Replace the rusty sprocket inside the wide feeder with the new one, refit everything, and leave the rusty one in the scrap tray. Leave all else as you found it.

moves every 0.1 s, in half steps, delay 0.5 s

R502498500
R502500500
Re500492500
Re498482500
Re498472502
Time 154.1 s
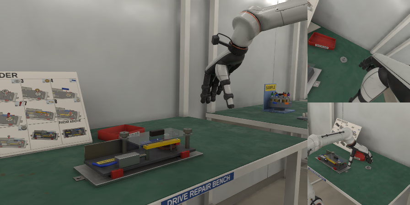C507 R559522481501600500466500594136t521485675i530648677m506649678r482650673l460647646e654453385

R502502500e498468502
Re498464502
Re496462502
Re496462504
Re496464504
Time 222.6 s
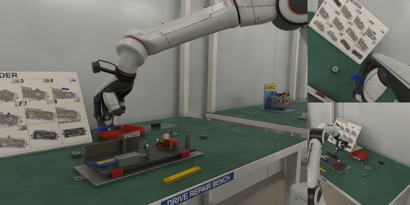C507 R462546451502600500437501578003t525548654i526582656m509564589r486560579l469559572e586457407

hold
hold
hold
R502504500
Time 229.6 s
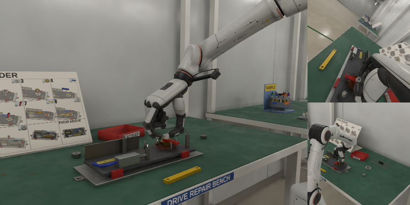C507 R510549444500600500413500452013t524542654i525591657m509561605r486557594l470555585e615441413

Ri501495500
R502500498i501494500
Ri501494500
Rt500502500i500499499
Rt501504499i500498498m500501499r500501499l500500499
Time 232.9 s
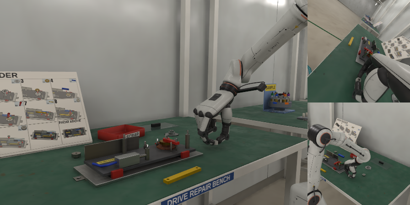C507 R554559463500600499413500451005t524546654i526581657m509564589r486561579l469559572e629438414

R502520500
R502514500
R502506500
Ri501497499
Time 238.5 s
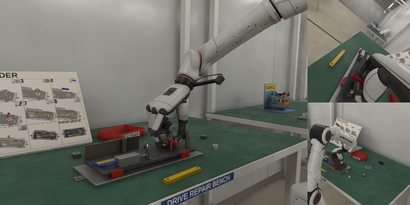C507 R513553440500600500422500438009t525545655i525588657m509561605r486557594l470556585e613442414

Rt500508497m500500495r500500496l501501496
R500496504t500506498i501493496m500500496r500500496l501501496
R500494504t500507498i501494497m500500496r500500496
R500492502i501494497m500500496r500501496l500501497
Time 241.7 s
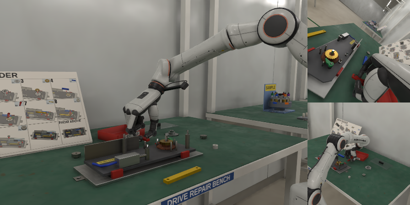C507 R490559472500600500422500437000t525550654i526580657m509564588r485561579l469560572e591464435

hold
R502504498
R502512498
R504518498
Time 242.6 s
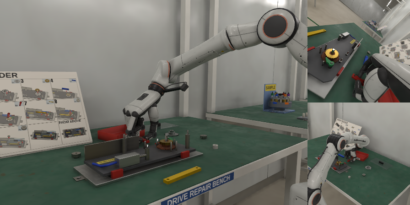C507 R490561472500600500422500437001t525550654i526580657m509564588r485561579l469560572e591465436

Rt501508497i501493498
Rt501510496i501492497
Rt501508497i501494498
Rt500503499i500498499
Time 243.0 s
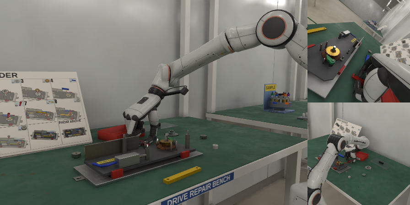C507 R490563472500600500422500437001t525550654i526580655m509564588r485561579l469560572e590466436

Rt500499500i500501500
Rt500498500
Rt500498500i500502500
R502502500t500497500i499503500
Rt500494501i499508501m500499502r500499502l500499502
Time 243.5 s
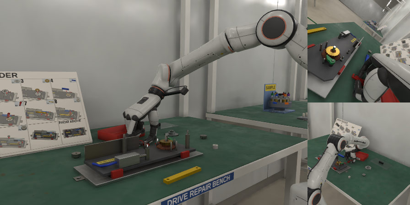C507 R490563472500600500422499438001t525550654i526580656m509564589r485561579l469560572e590466436

Rt500492501i498511501m500499508
Rt500492502i499511502m500497510r500497508l501497507
Rt500493501i499509502m500498510r500498506l502496506
Rt500495502m500500508r501496506l501498507
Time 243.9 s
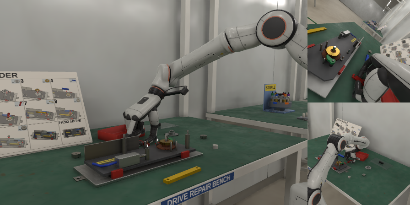C507 R490563472500600500422500437003t525548653i526581655m509564589r485561579l469560572e590466436

R504492498i499504502r500498505l501499506
R504480498t499501501i499502502m500501504r500500507
R502464500t500506499i500498499m500500501r500501504
R502454500t500511497i501492497m500500497r500502499l500501498
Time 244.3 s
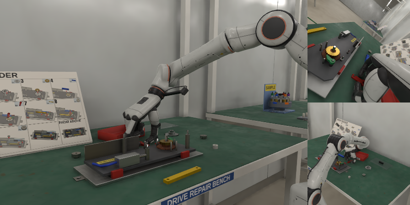C507 R490563472500600500422500437013t525542654i525591655m509561598r486558585l469557577e590466436

R502452498t500502500i500497500m500500501r500500501l500500501
R504448496t500499500i500499500m500500501r500500501l500500501
R512436486500506500500t501503499i501496499m500500498r500500498l501500499
R521428471500514500500t500497500i500499500m500500501r500500501l501500500
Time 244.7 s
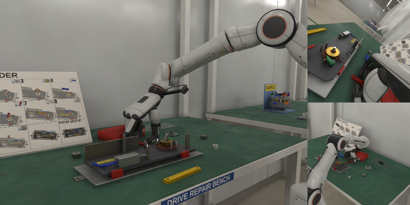C507 R491561472500600500422500437019t524539655i524595657m509562605r486556592l470555584e591464435

R536442451500522500500t500502499i500495499m500500499r500500499l501500499
R548466434500530498500t499497501i499502501m500500503r500500502l500500502
R556486428500534498500t500499501l500500501
R556494426500534500500
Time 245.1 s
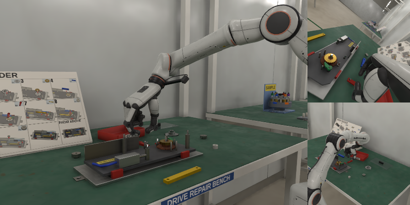C507 R491550471500600500422500438012t524543654i525591656m509562605r486557593l469555584e594460433

R554502428500532500500
R548508436500528500500
R531516459500518500500
R513520484
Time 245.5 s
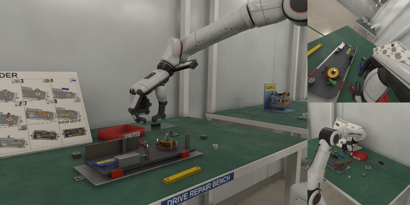C507 R499540460500600500411500454010t524544654i525589656m509561604r486557593l470556584e609445419

R504516496500500498500
hold
hold
R502504500t500498500i500502500
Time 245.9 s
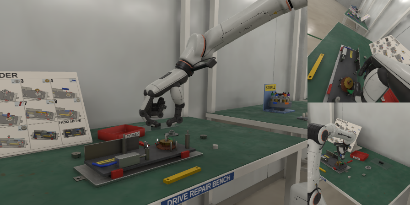C507 R509541446499600500403499475012t524543654i525590656m509562606r486557593l470555585e621439408

R502510500t499492500i499508500
R502514502t499489501i499511500
R502516502
R502526500i499504501
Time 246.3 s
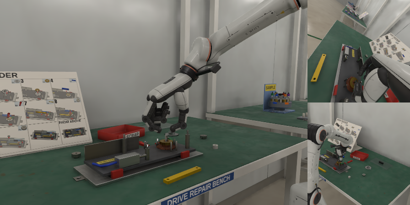C507 R510544444500600500403500478012t524543654i525590656m509562606r486557593l470555585e622438407

R502530500
R504528500
R504518500
R502508500
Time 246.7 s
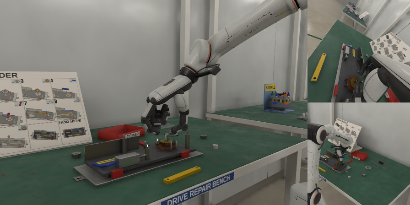C507 R510547444500600500403500478025t524534655i524599656m509562606r486557593l470555585e621439408

hold
R502498498
Rt501499499
Rt501507499i500497499
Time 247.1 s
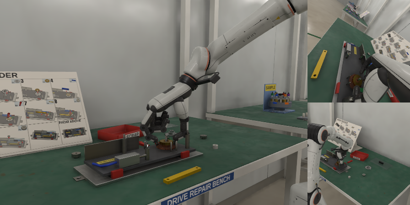C507 R510553444500600500403500477028t523532655i523602657m509562606r486557593l470555585e619439409

Rt502509499i501495499
Rt502507500
Rt501499500i501495500
Rt500500499i500498499
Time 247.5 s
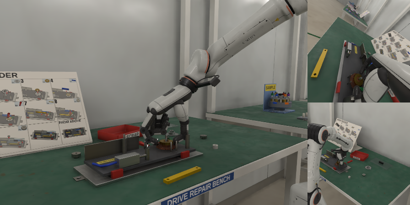C507 R510553444500600500403500477029t523532655i523602657m509562606r486557593l470555585e619439409

Rt501505498i501495498m500500497r500500497l500500498
Rt501510497i501492497m500499495r500500496l501500496
Rt501511497i501491497r500500496l501501496
Rt501511497i501491497m500500495r500500496l501501496
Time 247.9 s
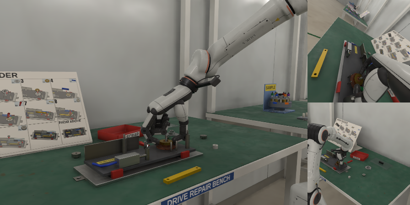C507 R510553444500600500403500477022t523536655i524597657m509562606r486557593l470555585e619439409

R502494500t502511497m500500495r500500496l501501496
R502488500t502509498i501492498r500500496
R502480500t502506499i501495499m500500496r499501496l500501497
R502474498i501496499m500500496r499501496l500501497
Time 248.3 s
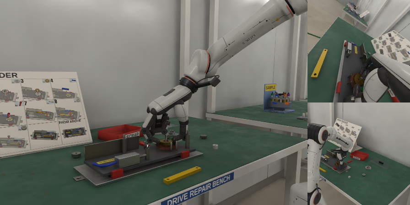C507 R510554444500600500403500477020t523537654i524596656m509561601r486557590l470556581e619439409

R502470498t501506498i501495498m500500496r499501496l500501497
R502468500t501508497i501493497m500501496r500501497l500501497
R502464502t500509497i501492497r500502498
R508462506t500510497i501491497m500502498l500501498
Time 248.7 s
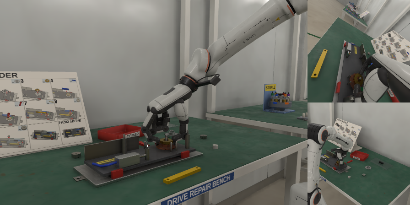C507 R510552444500600500403500477020t524537655i524596656m509561596r486557585l470557577e620439409

R529466523t501511496i502490496m500502498r499502499
R549472544r499502499
R566484558
R572496564
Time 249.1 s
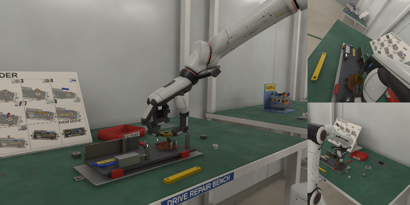C507 R510545444500600500403500478021t524537655i524596656m509562591r486558581l469559573e622438407

R574500568
R576500570
R576506568
R572516562
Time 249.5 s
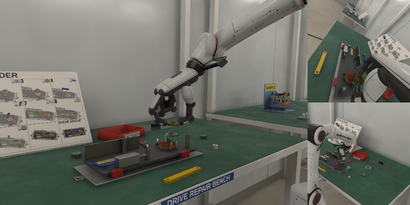C507 R520539453499600501403499478021t524538654i524596656m509564589r485561580l469559572e628437406

R560540552
R543560537
R525572521
R510568508
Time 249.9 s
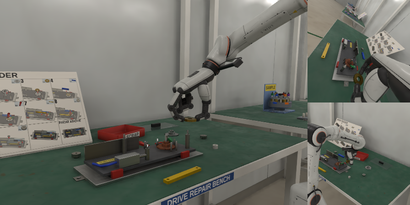C507 R536539468499600500403499478021t524538654i524596656m509564589r485561580l469559572e631437408

R504550500
R502532500
R502514500
hold
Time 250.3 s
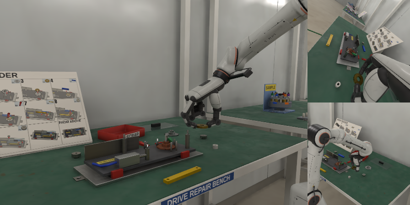C507 R545551476499600499403499477021t524538654i524596656m509564589r485561580l469559572e629438415

hold
R502506498
R502516498
R502518498
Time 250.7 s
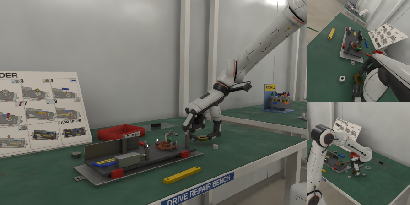C507 R545560476500600500403500477021t524538654i524596656m509564589r485561580l469559572e626439418

R502512500
R502506500
hold
Rt500510497r500501499
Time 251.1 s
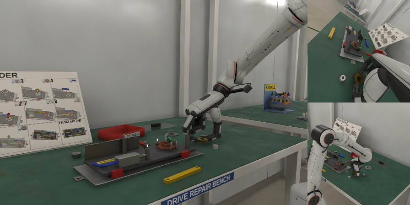C507 R545562476500600500403500478021t524538654i524596656m509564589r485561580l469559572e626440419

hold
Rt500507498i501493498
Rt500503499i500497499r500499500
Rt500499500i500501500
Rt500499500
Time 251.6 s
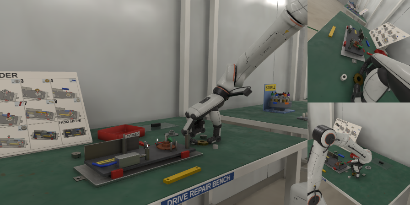C507 R545563476500600500403500478021t524537654i525596655m509564589r486561579l469559572e625440419

Rt500498500i500502500
Rt500498500i500502500
Rt499496501i499504502
Ri499504502
Rt500496501i499504503
Rt500497500i499504502
Rt500497500i499504502
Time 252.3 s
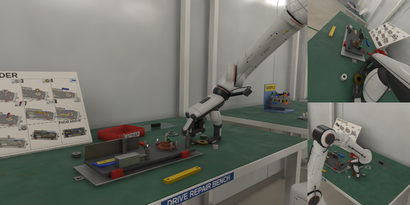C507 R545563476500600500403500478024t524536654i524597655m509564589r486560580l469559572e625440419

Ri499505502
Rt500501500i499505503l499500500
hold
R502502500
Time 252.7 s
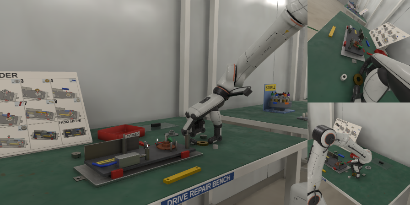C507 R545563476500600500403500477028t524532654i524599655m509564589r486560580l469559572e626440419

R502492500i499505503
R500480500i500505502
R500466500t500500501i500501500m500500501r500500501l501500501
R502454498i501498498m500499507r500500505l502498504
R502448498i500497499m500497511r500499505l503496506
R498446496i500498499m500498511r500498509l501498505
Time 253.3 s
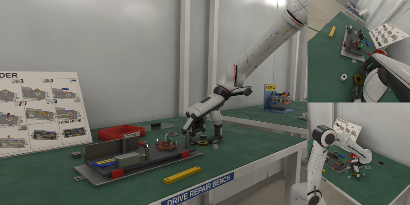C507 R546563476499600500403499477029t524532654i524600657m509564589r486560579l467559572e626440419

R482434487500494500500t499500500m500500508r500499506
R465428471498488500500m500501505r500501505l500500502
R443448456498482500500m500500504r500500503l501500502
R424474444500478500500r500500503l501500502
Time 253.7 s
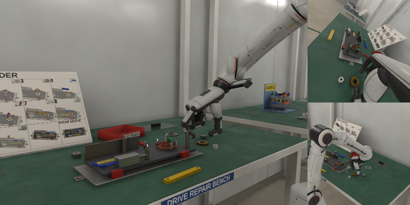C507 R545554476500600500403500478029t524532655i524602657m509562595r486560584l469557576e628438415

R416492439500476500500l501500502
R416498439498474500500r500499502l500500502
R422504443498476502500l500500502
R430510448498480502500r500499501l500500503
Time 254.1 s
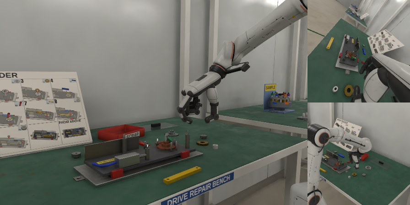C507 R537540471499600500405500470029t523532655i524601657m509562604r486559590l469556579e629437412

R457518467498488502500
R482524487498494504500
R498516496
hold
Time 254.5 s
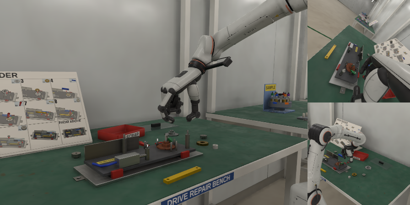C507 R519540458501600500412501452028t523532655i524601657m509562605r486558593l469556582e619440415

hold
hold
hold
hold
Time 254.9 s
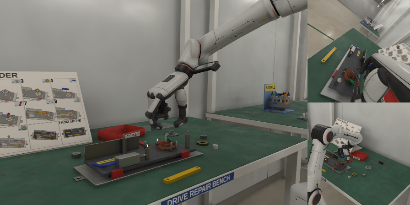C507 R512544453501600500415500447028t523532655i524601657m509562605r486557594l469556584e614442416

R502502500t501505500i500495500
R502506500t501510500i501489500
R502510500t501510500i501489500
R502510498t501504500i501495500
R502512498i500497500
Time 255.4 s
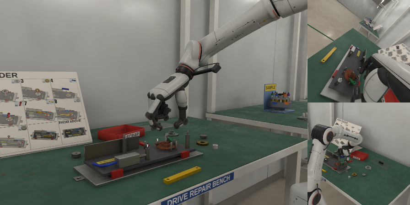C507 R512544453500600499415499447028t523532655i524601657m509562605r486557594l469556584e614442417

R502518498t500500499i500498500
R502526500t500502500
R502530500t500499499
R502524500t500502499i501497498m500500499r500500499l501500499
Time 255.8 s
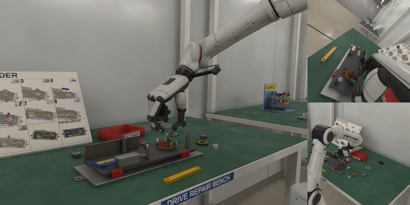C507 R512546453500600499415499447014t524541655i525591657m509562605r486557594l469556584e614443417

R502514500t500502500i500500499m499500500r500499500l501499500
R502506500t500503500i500498499r500500499
Rt500504499i500497499m500500497r500500497l500500498
Rt501506498i501495499m500500495r500500496l501500496
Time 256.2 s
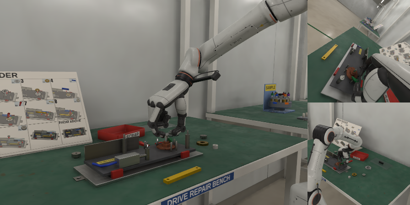C507 R512552453500600499415499447012t524542655i525589657m509561605r486557594l469556584e612444418

Rt500500501i499502502m500500501r500500501l500500501
Rt500500501i500501502
Rt500502501i500498502
Rt500504500
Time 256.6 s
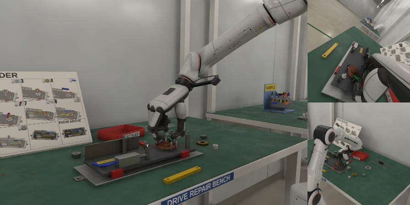C507 R512554453499600499415499447009t524544654i525587655m509561604r486557593l470555584e611444419

Rt500505500i500495500
Rt500499500i500495500
Ri500495500
Ri500495500
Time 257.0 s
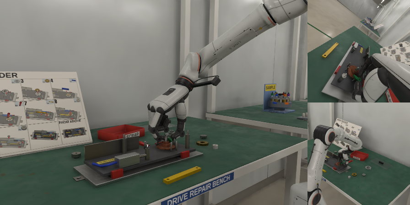C507 R512554453499600499415499447006t525547654i526585656m509561605r486557593l470555584e611444419

Ri501494499
Rt500503499i500498498
R504500502t500506498i500497497m500501497r500500497l501501498
Rt501508497i501495496m500500495r500500496l501501496
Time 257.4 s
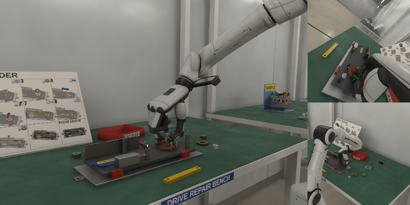C507 R512554453499600499415499447002t525548655i526581657m509561605r486557594l470555584e611444419

Rr500500496
R502498502i501494498m500500495r500500496l501501496
R502494500m500500496r500500496l501501497
R502490500m500500496r500500496l501501497
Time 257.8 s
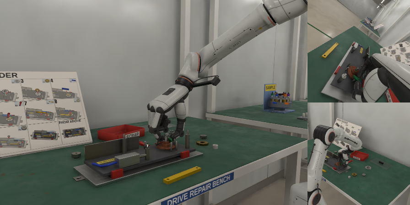C507 R512554453499600499415499447001t524548654i526579656m509561605r486557593l470555584e611444419

R502482500m500500496r500501496l500501497
R502472500t500503499i501496498m500500496r499501496l500500497
R502460500t500501500i500497499m500501496l500501497
R504454504m500501498r499502498l500500499
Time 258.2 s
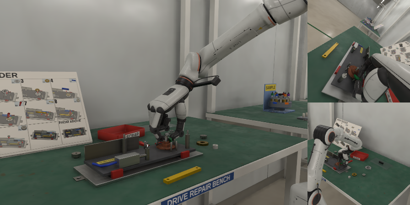C507 R512553453499600499415499447000t525550654i526579657m509562598r486557587l470557579e612444419

R513452524m500501500r500502500
R524458547t500503499m500500502r500501501l501499501
R532472571i501497498
R539492585500500498500t500504499i501496498m500501500r500501500
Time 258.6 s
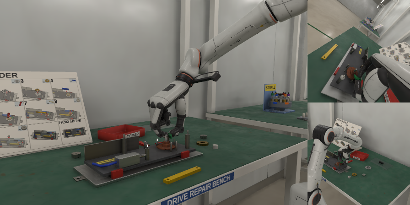C507 R512549453499600500415499447000t525549654i526579657m509562594r486558583l470558576e613443418

R543506593i501496497m500501498r500501498l500501499
R541516587t501505498i501495497m500501497r499501497l500501498
R532538569t501506498m500500497r499501497l500501498
R524560549l500501498
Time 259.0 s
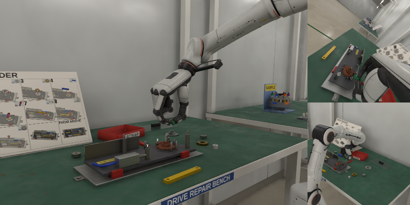C507 R517539463499600500415499447001t525549654i526579657m509562594r486559583l470557575e615443419

R515570528t501507498i501494498r500501498
R508566510m500501499
R504550500
R502530498
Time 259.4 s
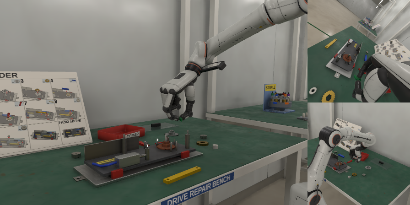C507 R525544481499600499415499447001t525549654i526579656m509564591r485560581l469558574e614447429

R502512498
Rt500504498i500495497
Rt500502499i500497498m500499501r500500501l501500501
R502498500m500499503r500499503l501499502
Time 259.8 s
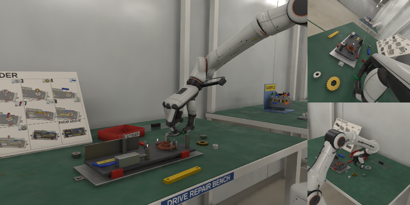C507 R527557485500600499415500447000t525550655i526579657m509564589r486561579l469559572e611450434

Rm500499504l501499503
Rm500499504r500499503
R502502498
R502512498
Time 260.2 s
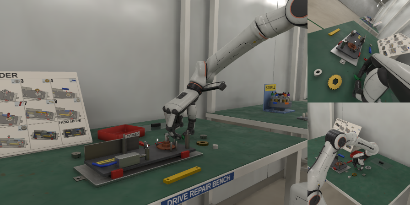C507 R527560485500600500415500447001t525549655i526579657m509564589r486561580l469559573e611451434

R502518498
R502516500
R502508500m500500501r500500501l501499501
hold
